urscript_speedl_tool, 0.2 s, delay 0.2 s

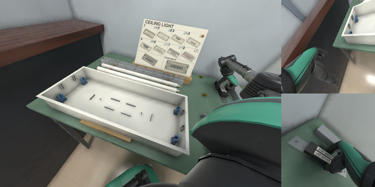R 630 407 499, 0 100 -1, 96 0 -28, 35, tips 15 22 124, 24 72 126, 6 72 125, -10 40 65, -21 39 59. L -443 286 93, 0 100 0, 52 0 -85, 96, tips 15 12 123, 21 -106 124, 4 -106 125, -13 -107 122, -28 -104 102. Base. Head -32 37. Camera 427, 7 72 70, 100 -9 0

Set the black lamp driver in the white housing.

speedl(in_tool([0.002, -0.001, -0.036, 0.00, 0.00, 0.00]), a=5) # right
rq_move(206) # right
set_thumb([0.000, 0.014, -0.006]) # right
set_index([0.000, -0.011, -0.006]) # right
set_middle([0.000, -0.016, -0.006]) # right
set_ring([0.000, 0.000, -0.006]) # right
set_little([-0.002, -0.004, -0.005]) # right
speedl(in_tool([0.000, 0.000, 0.000, 0.00, 0.00, 0.00]), a=5) # left
rq_move(0) # left
set_thumb([0.000, 0.000, 0.000]) # left
set_index([0.000, 0.000, 0.000]) # left
set_middle([0.000, 0.000, 0.000]) # left
set_ring([0.000, 0.000, 0.000]) # left
set_little([0.000, 0.000, 0.000]) # left
set_base([0.000, 0.000, 0.00])
set_head([0.00, 0.00])
